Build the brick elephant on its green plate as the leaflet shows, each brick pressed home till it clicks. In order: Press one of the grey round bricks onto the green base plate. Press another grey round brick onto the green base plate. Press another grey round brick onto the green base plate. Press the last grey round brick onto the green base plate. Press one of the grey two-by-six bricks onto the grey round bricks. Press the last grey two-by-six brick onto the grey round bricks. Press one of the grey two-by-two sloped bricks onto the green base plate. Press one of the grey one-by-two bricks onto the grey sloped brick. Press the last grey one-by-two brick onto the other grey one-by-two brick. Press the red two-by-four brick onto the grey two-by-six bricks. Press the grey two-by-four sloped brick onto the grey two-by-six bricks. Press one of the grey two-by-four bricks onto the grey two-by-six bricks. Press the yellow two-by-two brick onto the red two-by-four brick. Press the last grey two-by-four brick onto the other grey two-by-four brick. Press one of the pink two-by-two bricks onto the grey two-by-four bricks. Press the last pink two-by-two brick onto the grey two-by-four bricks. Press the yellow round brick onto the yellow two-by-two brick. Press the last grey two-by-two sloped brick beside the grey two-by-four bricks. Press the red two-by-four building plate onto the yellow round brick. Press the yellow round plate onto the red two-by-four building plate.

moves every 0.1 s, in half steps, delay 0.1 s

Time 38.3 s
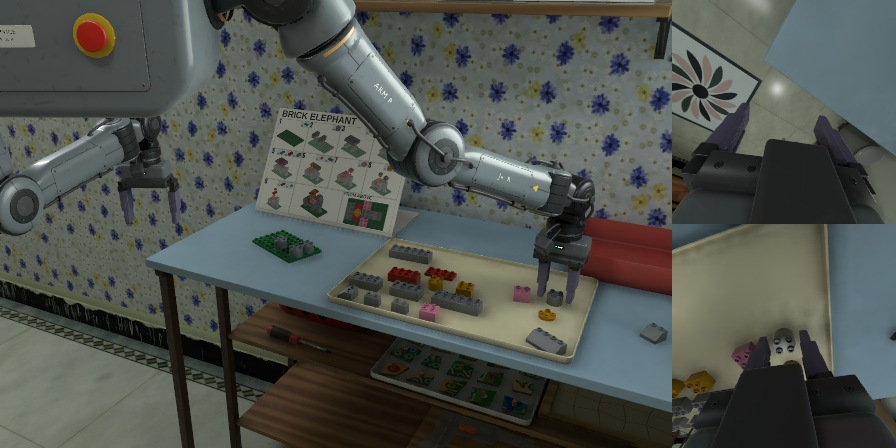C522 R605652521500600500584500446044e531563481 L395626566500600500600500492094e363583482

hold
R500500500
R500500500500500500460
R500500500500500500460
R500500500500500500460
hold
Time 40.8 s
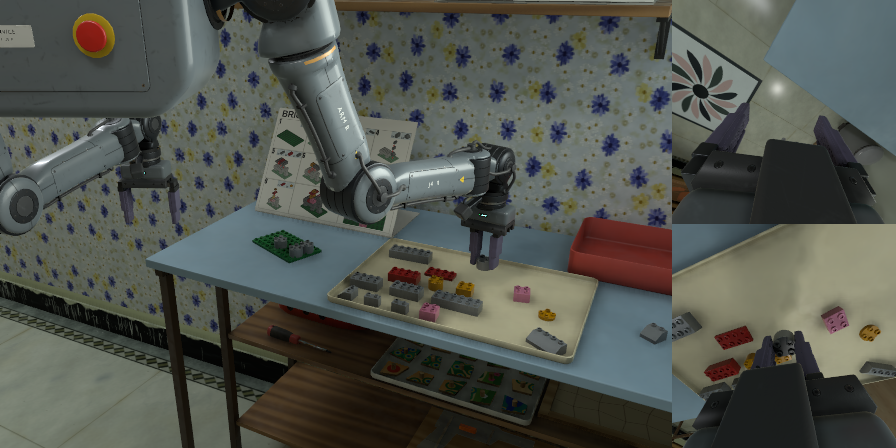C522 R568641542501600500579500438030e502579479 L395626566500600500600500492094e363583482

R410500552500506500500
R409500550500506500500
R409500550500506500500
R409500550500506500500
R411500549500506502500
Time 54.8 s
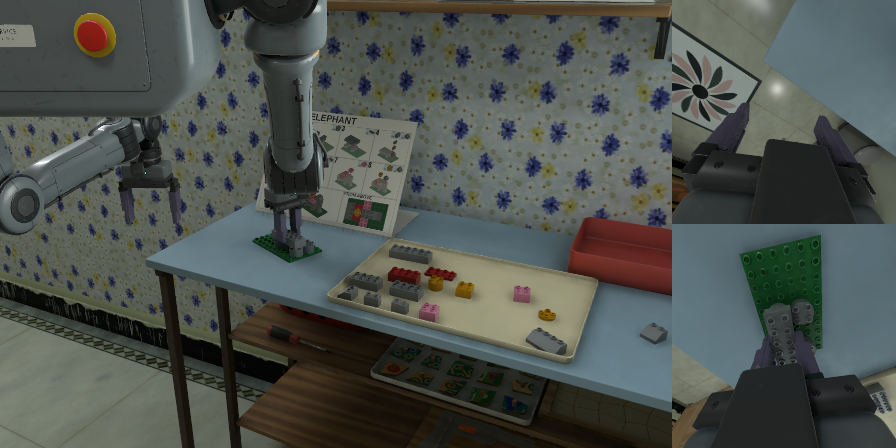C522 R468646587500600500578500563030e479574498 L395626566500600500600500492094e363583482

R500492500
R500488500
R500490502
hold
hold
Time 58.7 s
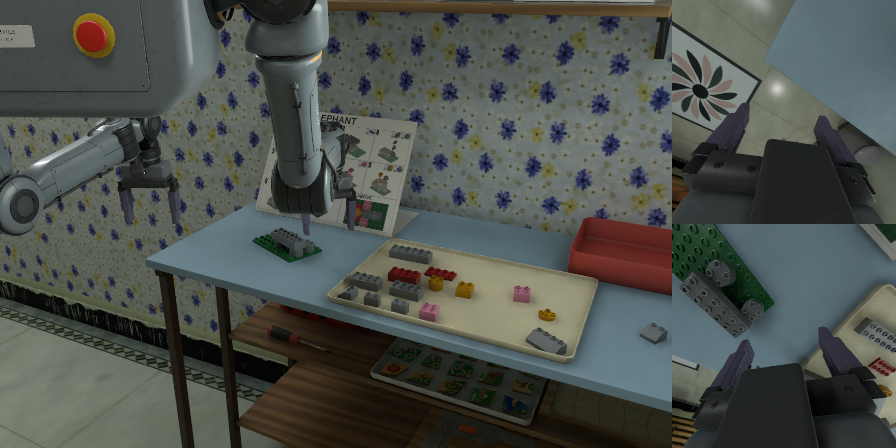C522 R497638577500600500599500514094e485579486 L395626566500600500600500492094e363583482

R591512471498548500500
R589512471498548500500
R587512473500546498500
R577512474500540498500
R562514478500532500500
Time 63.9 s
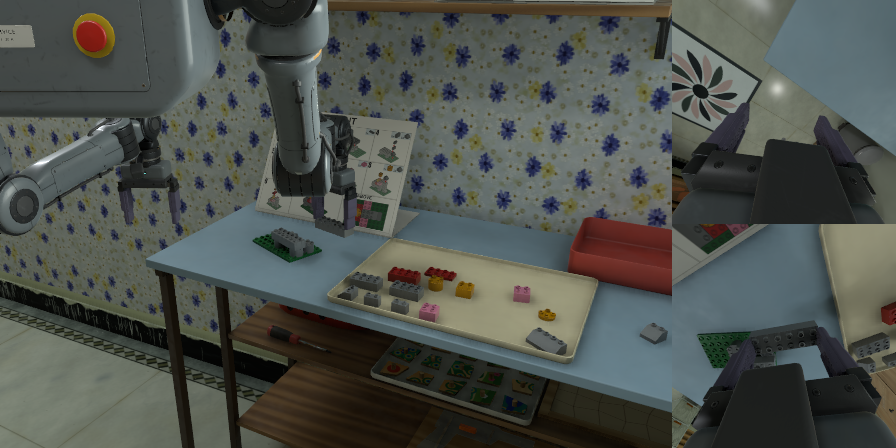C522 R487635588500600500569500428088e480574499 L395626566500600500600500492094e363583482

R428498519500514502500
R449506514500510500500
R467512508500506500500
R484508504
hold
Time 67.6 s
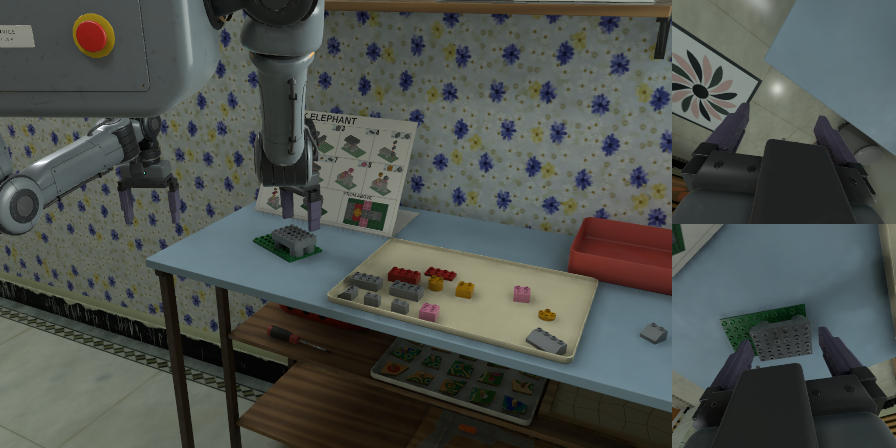C522 R480635588500600500563500422094e477573499 L395625566500600500600500492094e363583482

R582492447500504500500
R590500444500504500460
R590504444500504500473
R590506444500504500500
R590508444498504500500
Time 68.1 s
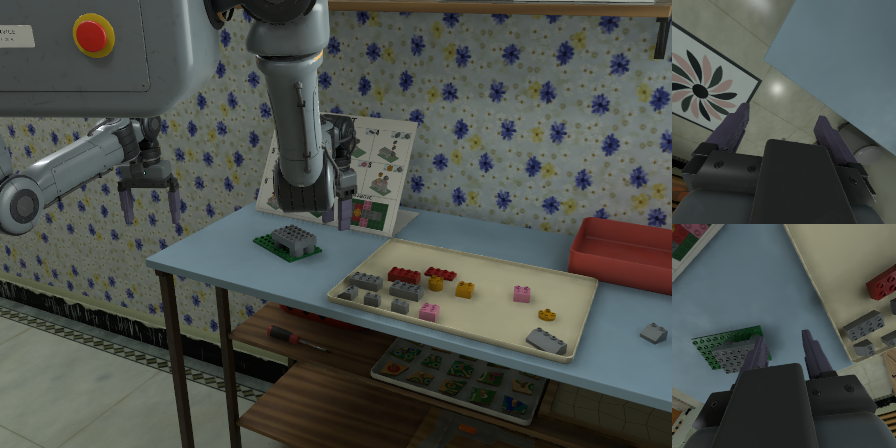C522 R501634575500600501560501420044e486580485 L395626566500600500600500492094e363583482

R590506444498504500500
R592506444500504498500
R590506444
R590506442500504500500
R590506444
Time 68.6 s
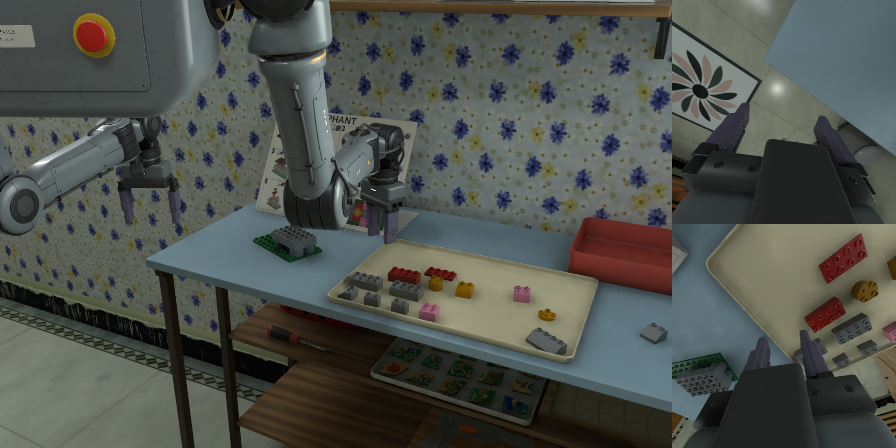C522 R529636557500600500557500418044e490582476 L395626566500600500600500492094e363583482

R590506444500504500500
R590504444
R590506444500504498500
R590506442
R590506442498504500500
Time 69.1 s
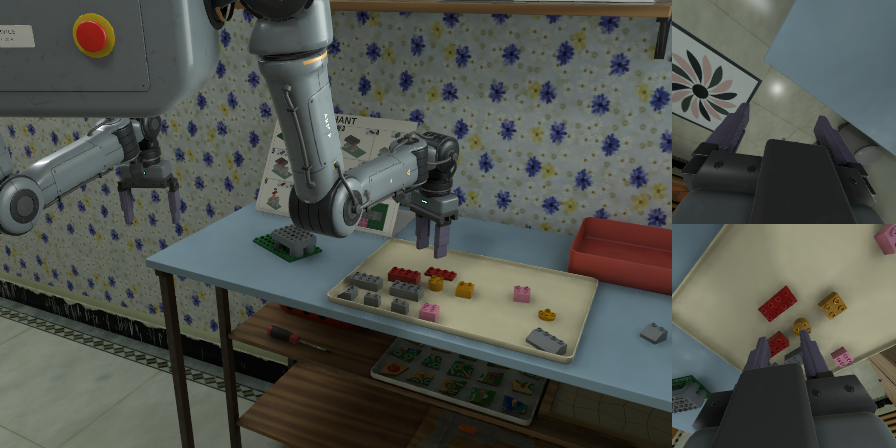C522 R551638543500600500555500416044e494582473 L395626566500600500600500492094e363583482

R590504444
R590504446500504500500
R590506444500504498500
R590506444500504498500
R590504442500504500500
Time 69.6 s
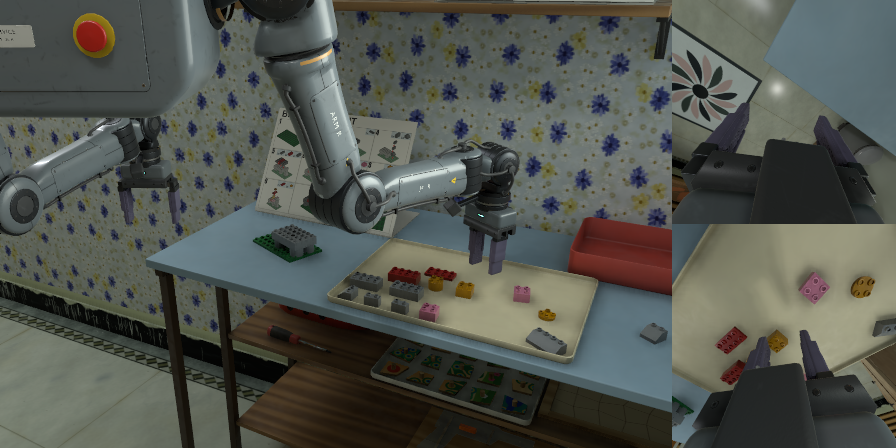C522 R579639526500600500551500414044e504579475 L395626566500600500600500492094e363583482

R590504444500504500500
R590504444500504498500
R588506445500504498500
R578508450
R566510460500502500500
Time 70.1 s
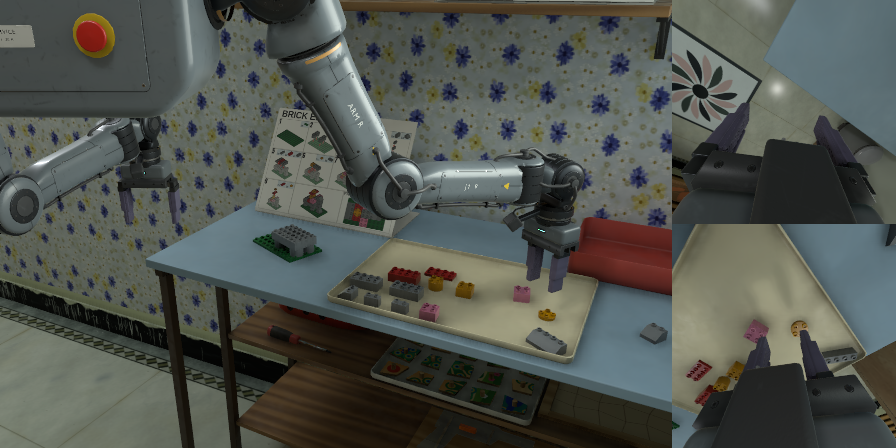C522 R601641512500600500548500412044e520572476 L395626566500600500600500492094e363583482

R547514472
R530516482
R513512490
hold
hold
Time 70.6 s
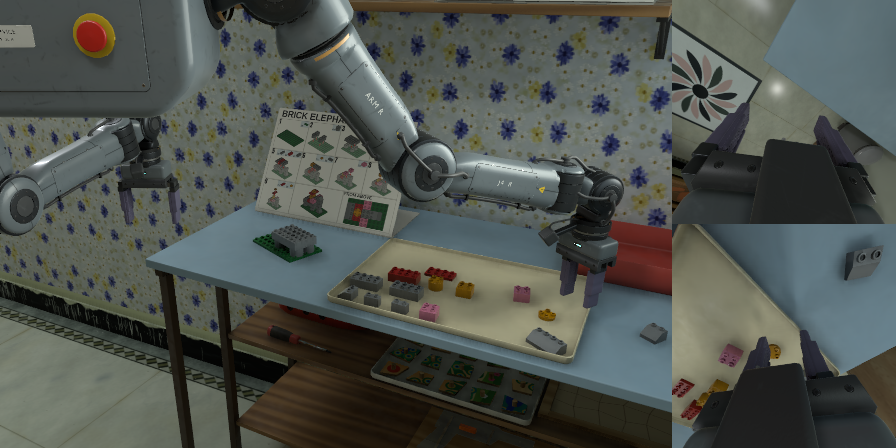C522 R610644506500600500548500412044e527567477 L395626566500600500600500492094e363583482

hold
B499499500
B496492500
B491479500
B484465500
B480455500
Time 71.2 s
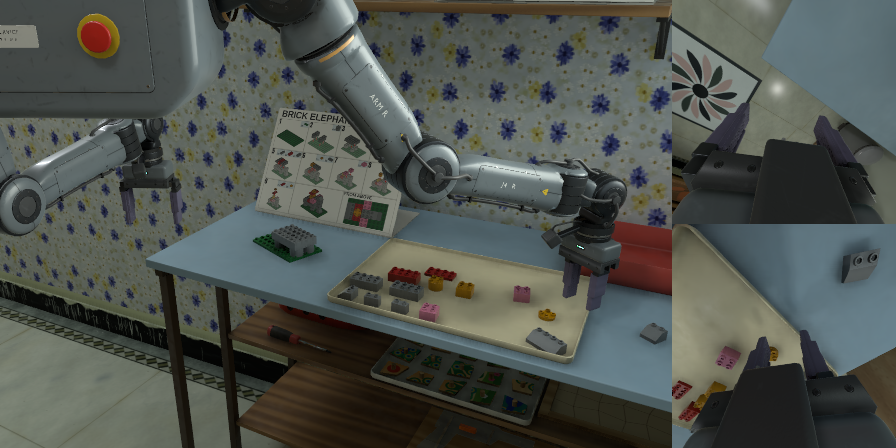C522 R617644502500600500548500412044e535568472 L403625562500600500600500492094e371583478

B478452500
B479455500
B483462500
B489474500
B495489500
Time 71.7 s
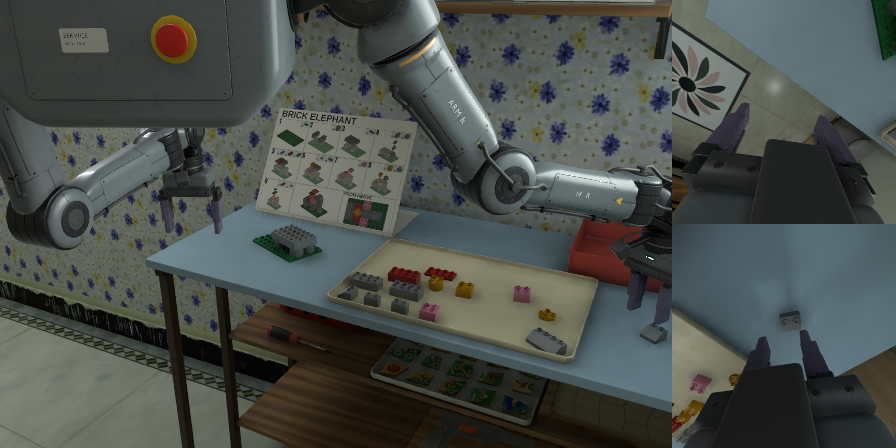C522 R641643489500600500548500412044e557568460 L426626549500600500600500492094e393583466

hold
hold
hold
hold
hold
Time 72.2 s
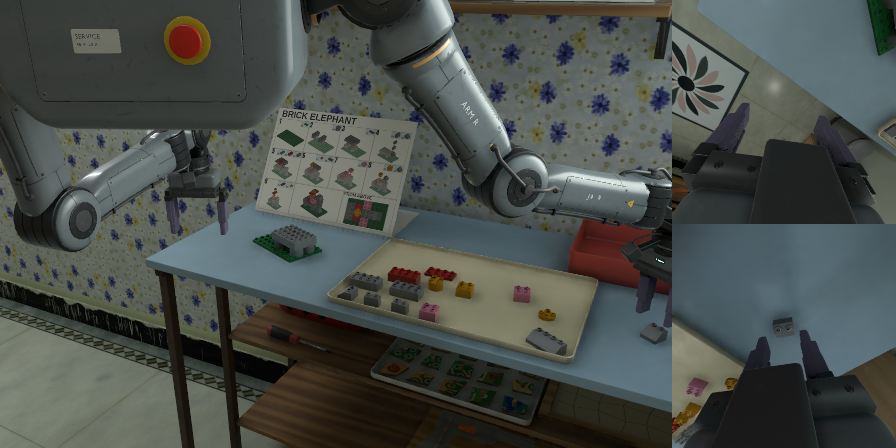C522 R640644489500600500548500412044e557568460 L425626549500600500600500492094e393583466

hold
R498518502
R498532502
R498536502
R500534502
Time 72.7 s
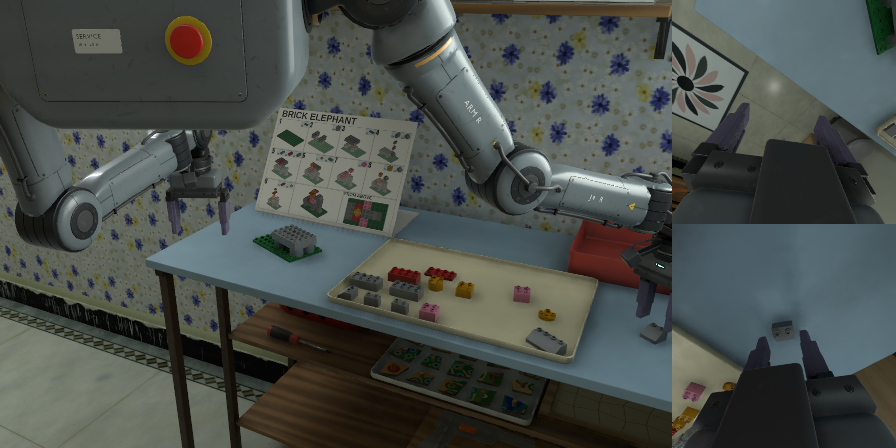C522 R640648490500600500548500412044e559566461 L425626549500600500600500492094e393583466

R500526500
R500514500
R500506500
R500502500
hold
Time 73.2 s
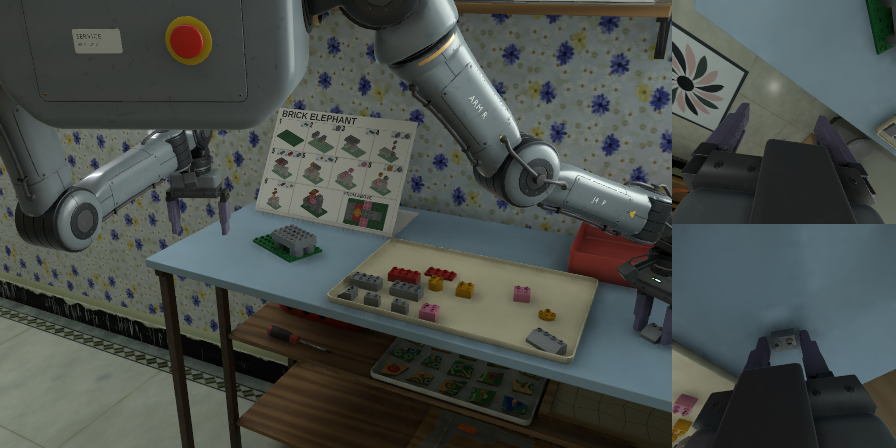C522 R640653490500600500548500412044e561564462 L425626549500600500600500492094e393583466

R500500500500500500460
R500500500500500500460
R500500500500500500460
R500500500500500500460
hold
hold
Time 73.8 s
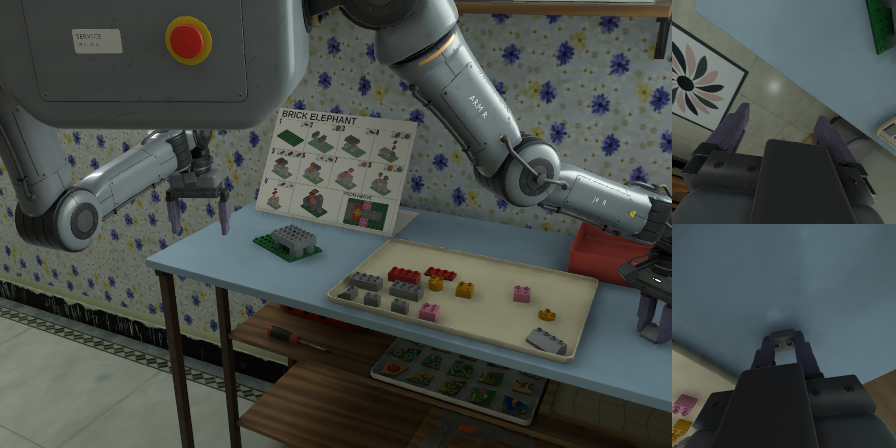C522 R640653490500600500548500412030e561564462 L425626549500600500600500492094e393583466

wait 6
R498500500
hold
hold
hold
R500486500
R498468502
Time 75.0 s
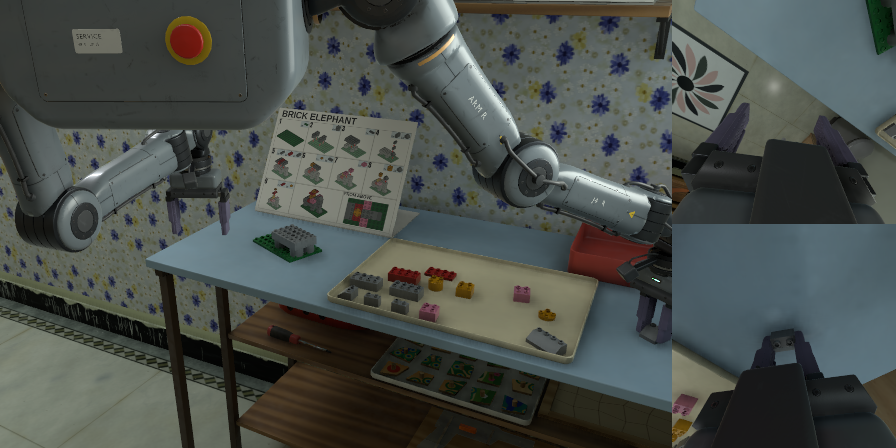C522 R639652490500600500548500412030e560565461 L425626549500600500600500492094e393583466

R494458503
R491456505
R485466508
R483478510
R489490505
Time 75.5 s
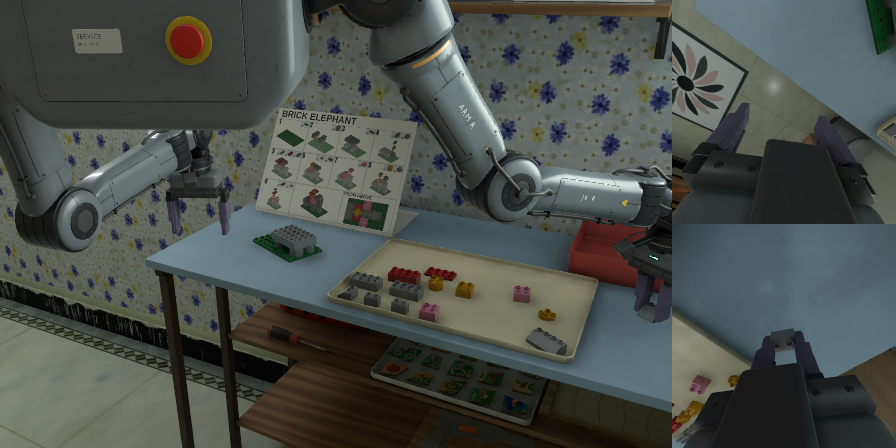C522 R636642492500600500548500412030e553570460 L425626549500600500600500492094e393583466

hold
R500500500
hold
B501501500
B503507500
B508518500
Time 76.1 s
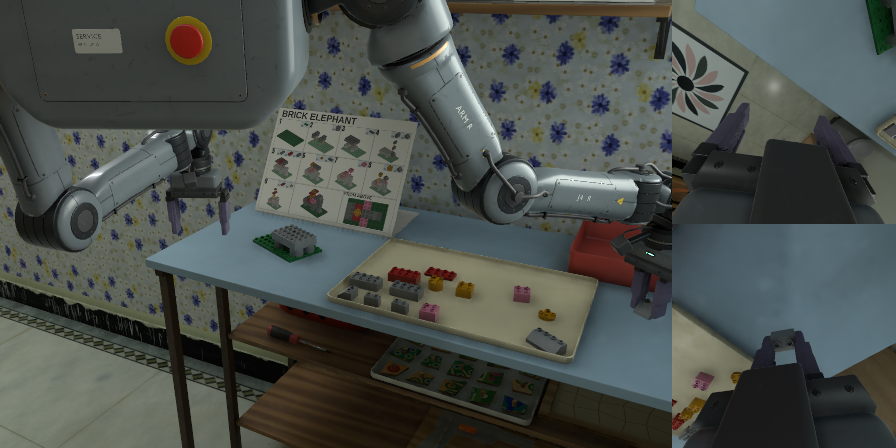C522 R636642492500600500548500412030e552570460 L425626549500600500600500492094e392583466

B515531499
B520542499
B523549500
B525553500
B525553499
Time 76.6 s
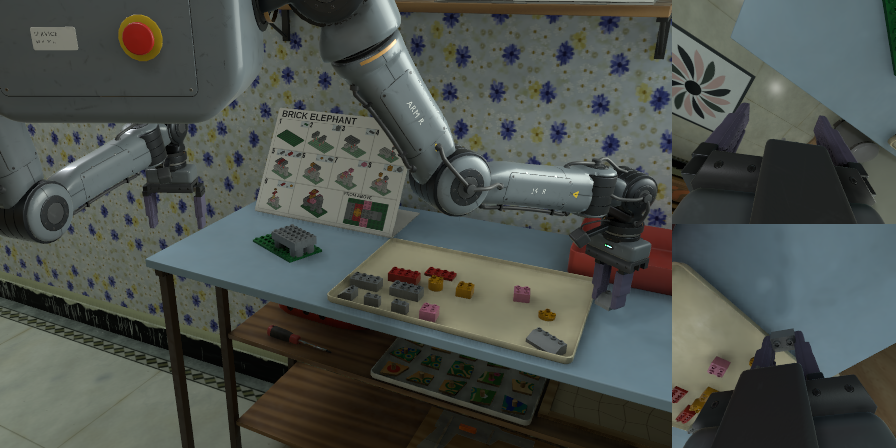C522 R616642503500600500548500412030e530570473 L405626561500600500600500492094e370583479

B523550499
B519544499
B515535499
B510523500
B505510500
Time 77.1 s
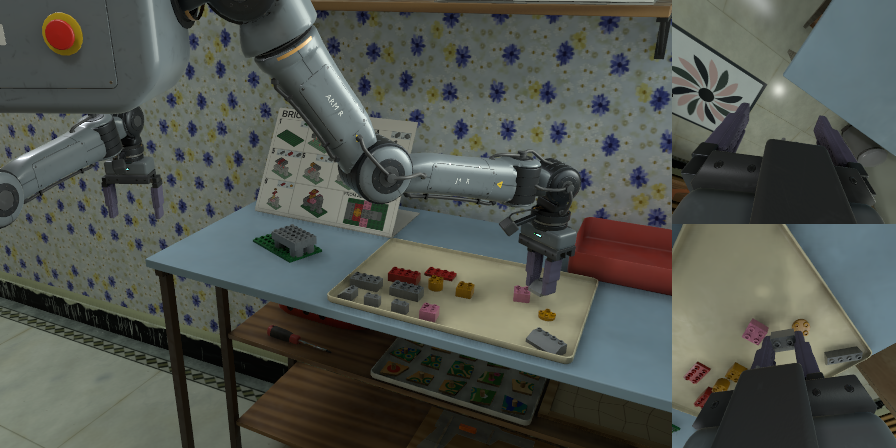C522 R592643516500600500547500412030e509570484 L381625574500600500600500492094e349583491

hold
hold
hold
hold
hold
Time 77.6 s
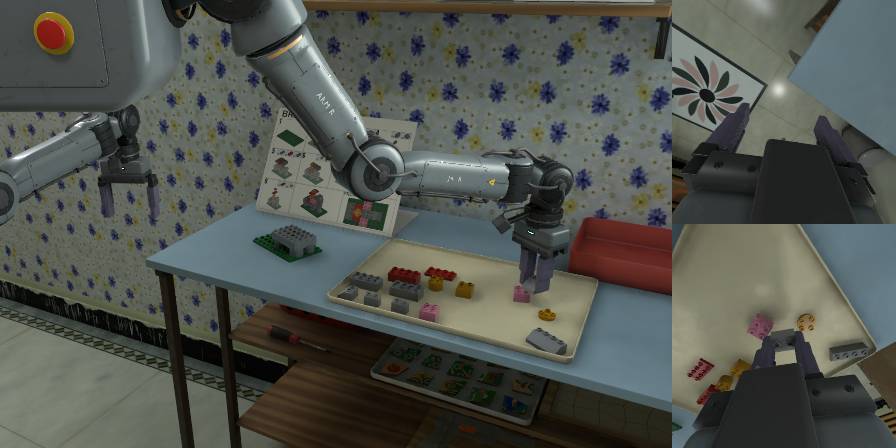C522 R592642516500600500547500412030e509570485 L381626574500600500600500492094e348583491

hold
hold
hold
R485490510500504500500
R470482520500510500500
